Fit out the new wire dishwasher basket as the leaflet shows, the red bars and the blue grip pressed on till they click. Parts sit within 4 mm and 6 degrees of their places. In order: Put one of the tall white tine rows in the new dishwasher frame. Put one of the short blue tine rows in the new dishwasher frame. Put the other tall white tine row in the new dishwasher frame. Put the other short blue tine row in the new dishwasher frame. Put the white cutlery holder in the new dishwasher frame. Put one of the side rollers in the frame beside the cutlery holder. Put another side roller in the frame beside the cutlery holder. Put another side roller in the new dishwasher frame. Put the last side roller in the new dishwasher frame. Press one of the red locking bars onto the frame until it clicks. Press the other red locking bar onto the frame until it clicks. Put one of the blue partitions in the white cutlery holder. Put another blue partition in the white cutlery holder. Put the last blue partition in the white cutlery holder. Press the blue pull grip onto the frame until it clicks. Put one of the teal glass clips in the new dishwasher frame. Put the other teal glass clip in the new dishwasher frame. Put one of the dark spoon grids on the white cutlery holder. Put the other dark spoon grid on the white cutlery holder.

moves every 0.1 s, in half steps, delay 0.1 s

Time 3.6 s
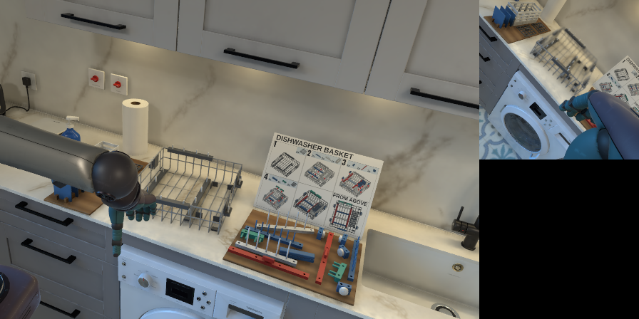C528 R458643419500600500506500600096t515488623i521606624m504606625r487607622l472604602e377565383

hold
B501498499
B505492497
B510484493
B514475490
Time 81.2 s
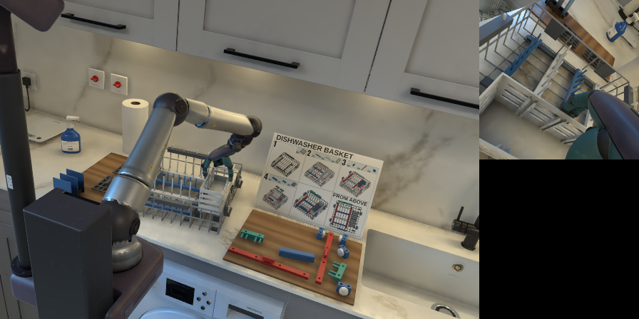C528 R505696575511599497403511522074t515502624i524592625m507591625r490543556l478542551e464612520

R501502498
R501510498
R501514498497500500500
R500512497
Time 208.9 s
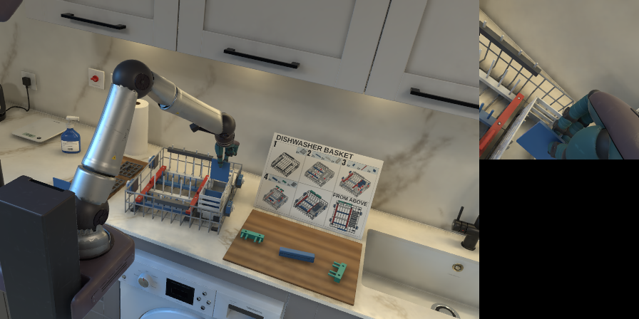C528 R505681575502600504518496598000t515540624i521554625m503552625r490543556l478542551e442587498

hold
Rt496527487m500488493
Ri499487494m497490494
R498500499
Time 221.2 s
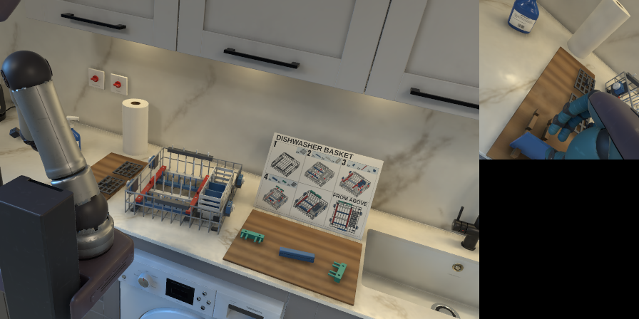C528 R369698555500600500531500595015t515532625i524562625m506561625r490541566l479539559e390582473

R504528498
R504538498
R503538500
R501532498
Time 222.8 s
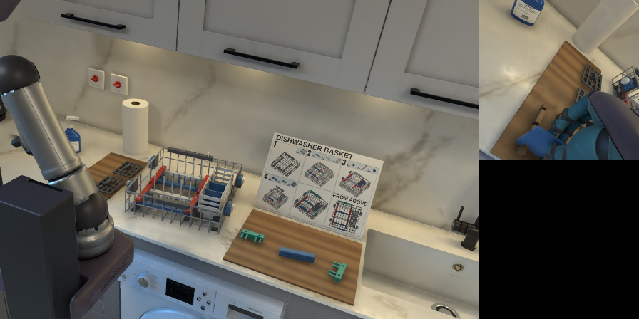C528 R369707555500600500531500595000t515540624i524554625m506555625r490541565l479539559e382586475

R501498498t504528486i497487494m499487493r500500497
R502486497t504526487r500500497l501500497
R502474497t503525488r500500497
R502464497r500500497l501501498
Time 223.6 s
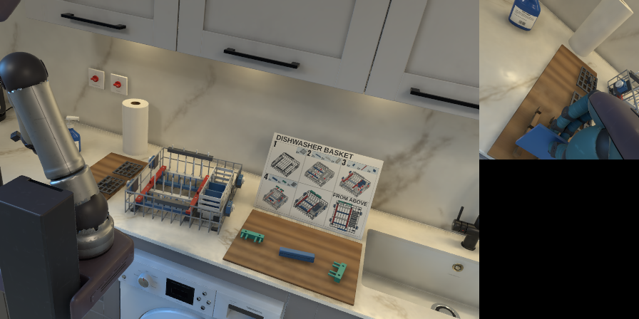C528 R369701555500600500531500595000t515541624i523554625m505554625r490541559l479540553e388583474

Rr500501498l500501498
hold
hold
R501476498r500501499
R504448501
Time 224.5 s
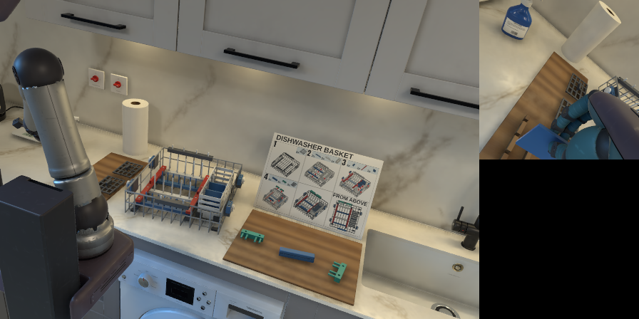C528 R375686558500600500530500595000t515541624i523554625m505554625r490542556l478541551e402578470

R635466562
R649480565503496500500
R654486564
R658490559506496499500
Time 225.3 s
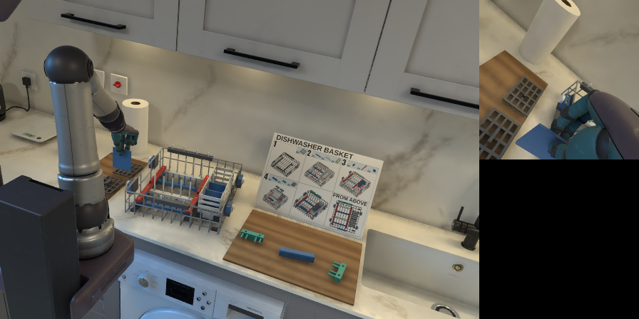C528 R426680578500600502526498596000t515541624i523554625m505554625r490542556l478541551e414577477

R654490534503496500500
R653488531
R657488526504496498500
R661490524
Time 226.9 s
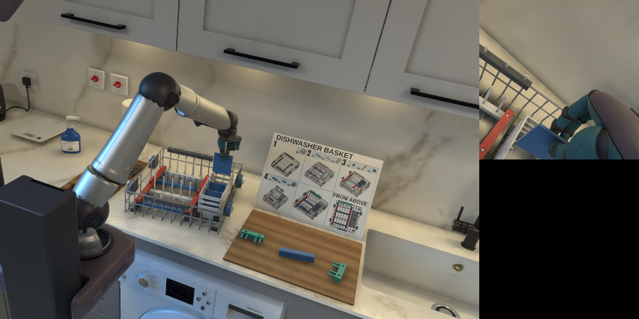C528 R508681588501600506520494598000t515541624i523554625m505554625r490542556l478541551e460591492

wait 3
R497498498
hold
R497498498
Rt503524489i497486494r499501499
hold
hold
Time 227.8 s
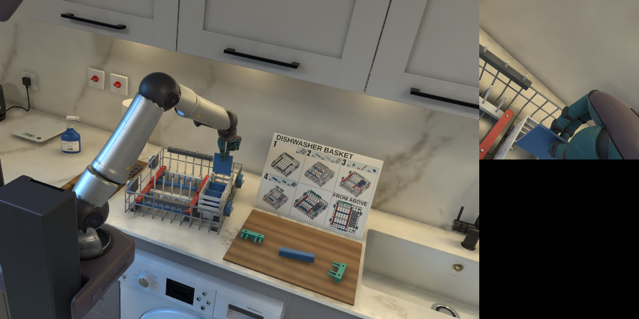C528 R507681588501600506520494598000t515541624i524554625m505554625r490543556l478541551e460591492

R500502497503502500500
R500506497
R500514497
R500518497
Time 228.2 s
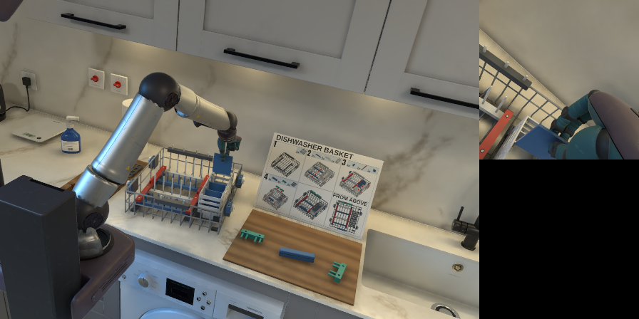C528 R507682588501600507521493598000t515541624i524554625m505554625r489543556l478542551e461591492

hold
R500508497
hold
hold
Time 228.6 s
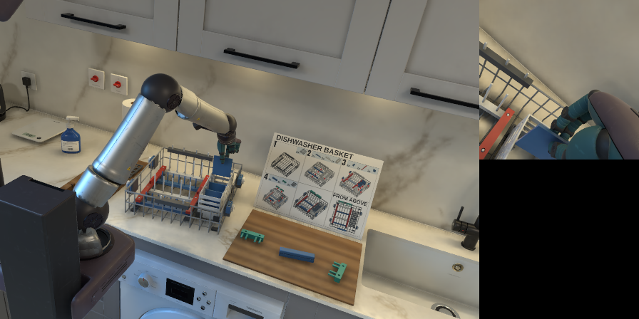C528 R508684588501600507521493598000t515541624i524554625m505554625r489543556l478542551e461591492

hold
R500520497
R500542497
R500564497500502500500
R498574499
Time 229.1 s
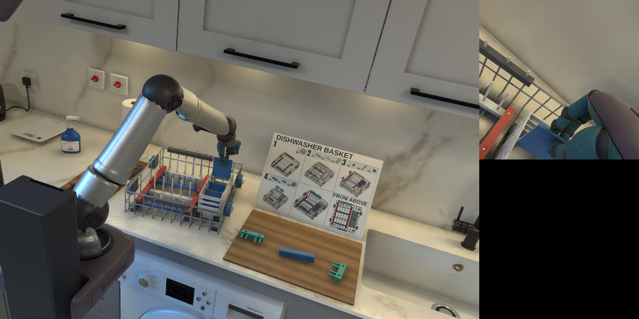C528 R508689587501600507521493598000t515541624i524554625m505554625r489543556l478542551e464593493

R498578499
R498578499
R500564497501500498500
R500548497
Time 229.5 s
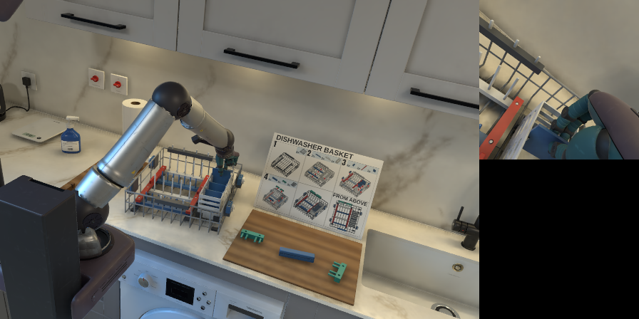C528 R508702588501600507522493597000t515541624i524554625m505554625r489543556l478542551e470598495

R497528498
hold
hold
R500500497
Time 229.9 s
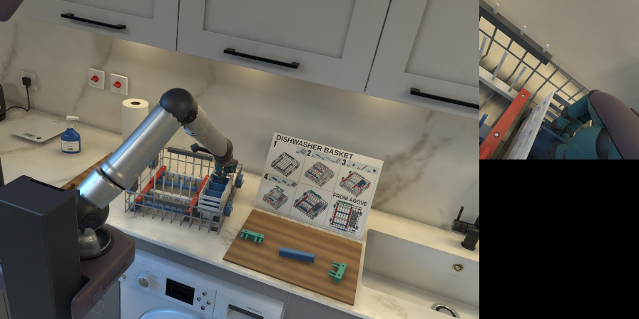C528 R508705588502600507522492597000t515541624i524554625m505554625r489543556l478542551e472600495

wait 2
Rt501513495i498493497m500493497
Rt499500500i500499500m500499500
Rt500498500i500502500m500502500
Rt500496500i500504500m500504500
Rt500494500i500507500m500507500r500499502l500499502
Rt501494500i500506500m500506500r501497503l501497503
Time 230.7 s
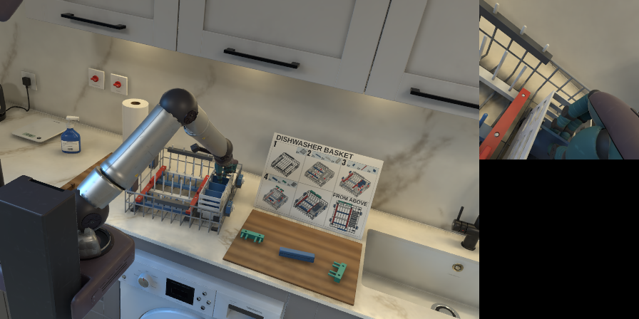C528 R508706587502600507521493597007t514536624i524558625m505559625r490543556l478541551e473600495

Rm501503500r500498506l501498505
Ri500501500r500499504
R498484499
R500462497r500500502l500500502
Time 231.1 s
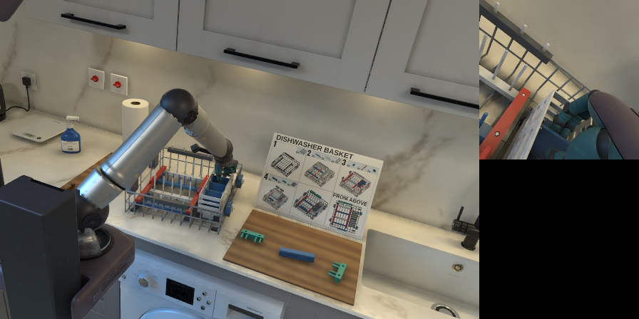C528 R508705587502600507521493597014t515532624i524562625m506562625r490540562l479539556e472600495

R511436486t500492500i500507500m500507500r500500502
R529418464r500500502l500500502
R555420436497500500500m500506500r500500502
R578442408497498500500r500500502l501500502
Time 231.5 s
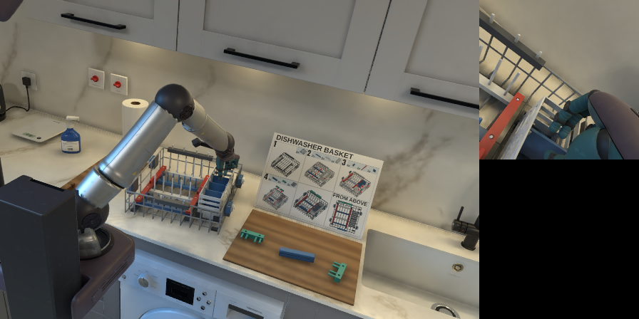C528 R510696585502600507521492597027t515526624i524568625m506568625r490540564l478539558e468595490

R595470388496498502500r500500502
R605488378e535502436
R607496375497498500500
R605498374497498500500
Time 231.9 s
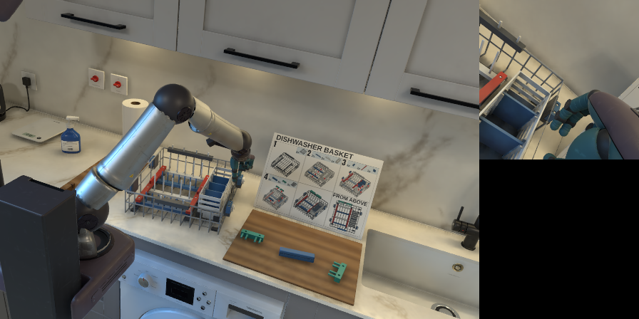C528 R525691567501600506521494598030t515524624i524569625m507569625r490540566l479539560e473594480

R605500374497496500500
R605498374497496500500
R605498374496496502500
R605498374
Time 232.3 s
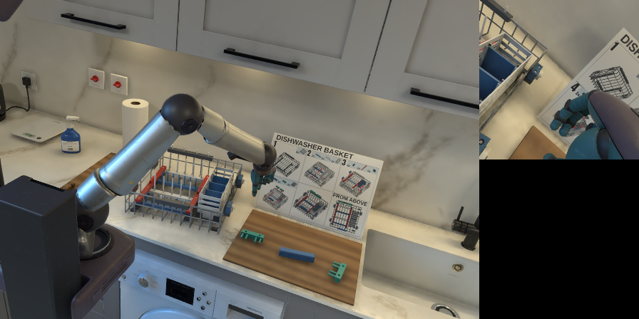C528 R543691547501600504519496598030t515524624i524569625m506569625r490540566l479539560e480597471

R605500374494498501500
R605500374
R603510377496498499500
R601528380497498500500
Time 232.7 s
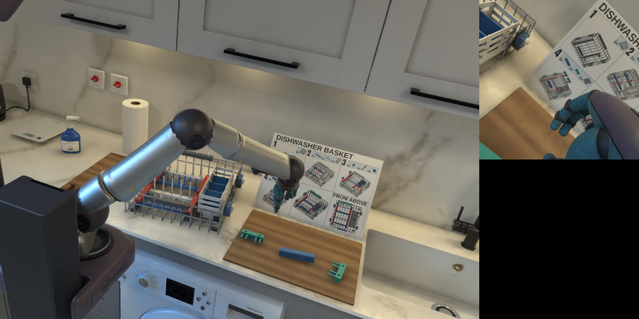C528 R562691525500600502517498598030t515524624i524569625m507569625r490540566l479539560e487604464

R587558395497498500500
R566590417
R542604446
R519600471
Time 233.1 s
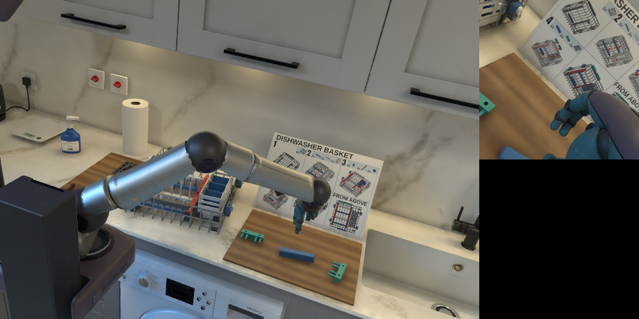C528 R574701511499600501516500599030t515524624i524569625m507569625r490540566l479539560e497617459

R507574488
hold
R498516499
hold
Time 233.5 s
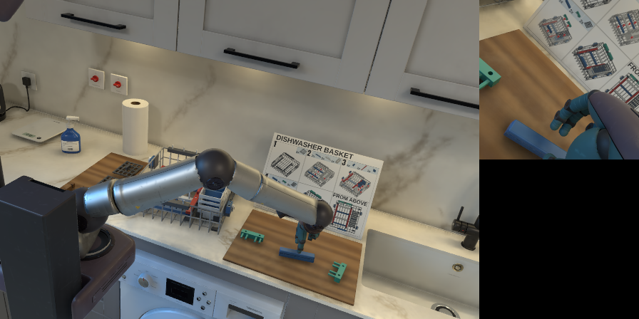C528 R576712508500600500516500599030t515524624i524569625m507569625r490540566l479539560e499622458

hold
hold
R494516501
R494532501
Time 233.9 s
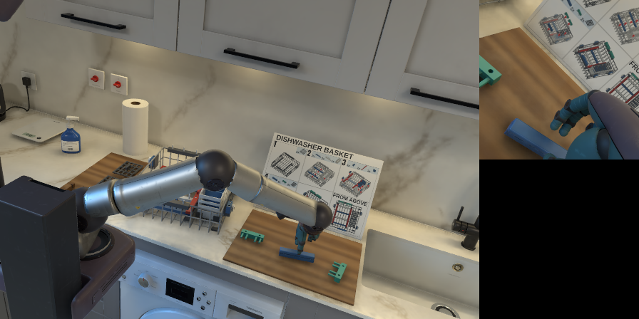C528 R576714508500600500517500599030t515524624i524569625m507569625r490540566l479539560e500622458

R494542501
R497538500
R497524500498500499500
R497512500
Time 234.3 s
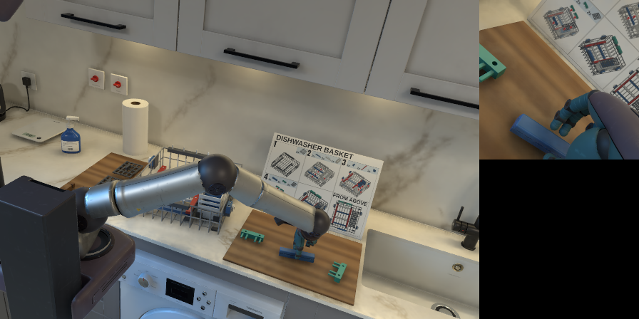C528 R576720509500600500517500599030t515524624i524569625m506569625r490540566l479539560e501625458

hold
Rt500504501i500495500m500495500
hold
Rt500504500i500495500m500495500
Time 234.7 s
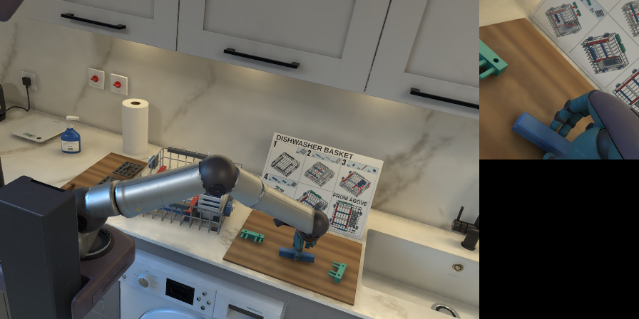C528 R576720509500600500516500599023t515527625i524565625m506566625r490540566l479539560e501625459

Rt500505500i500495500m500495500
Rt500505500i500495500m500495500
Rt500502500i500495500m500495500
Rt500505498i499498499m500498499
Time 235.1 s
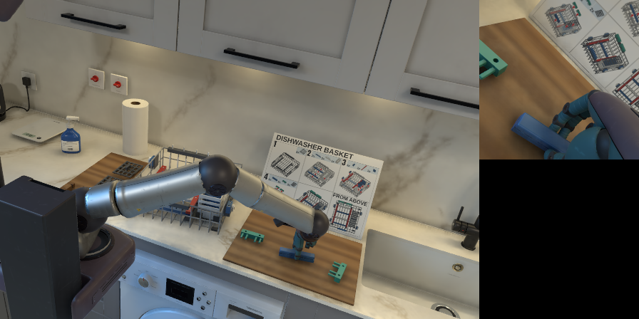C528 R576720509500600500516500599017t515529625i524561626m507561626r490540566l479539560e501625459

Rt501513496i499495498m499495497r500500498l500500498
Rt502521493i498492497m499493496r500500497
Rt502520493i499491497m499491496r500500497l501500497
R497496498t502520493i499490496r500500497
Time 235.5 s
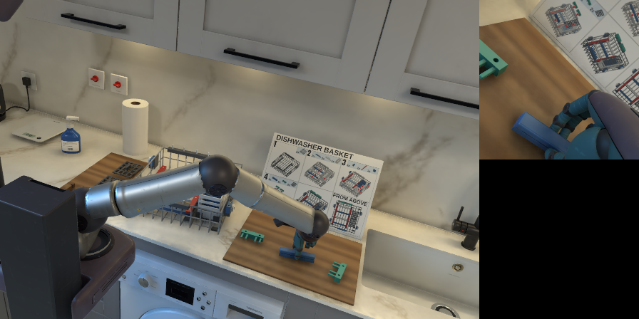C528 R576720509500600500516500599015t515531624i523561625m506561625r490540563l479539558e501626458

R497486498r500500497l501501497
R497474498r500500497
R498464499i498490497r500500497l500500498
R497462500r500501497l500500498
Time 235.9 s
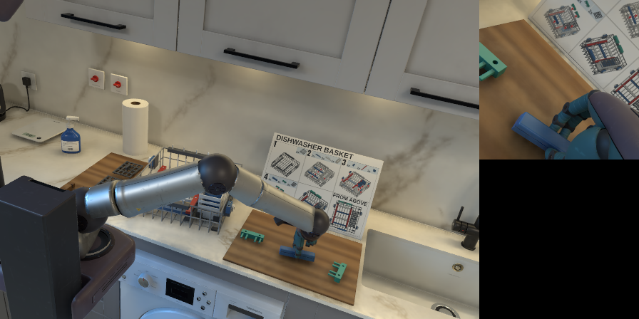C528 R576717509500600500517500599015t515532624i524561625m506561625r490540559l479540554e500624458

R497472500
Rm500490496r500501498l500501498
R498492499
hold
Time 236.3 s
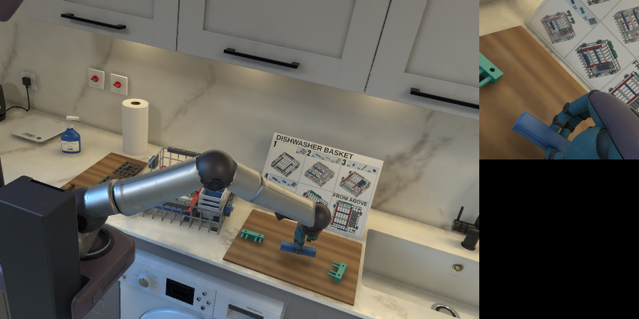C528 R576714509500600500516500599015t515532624i524561625m506561625r490541557l479540552e500622459

Rt501519494r499501499l500501499
hold
R496484499
R496462499
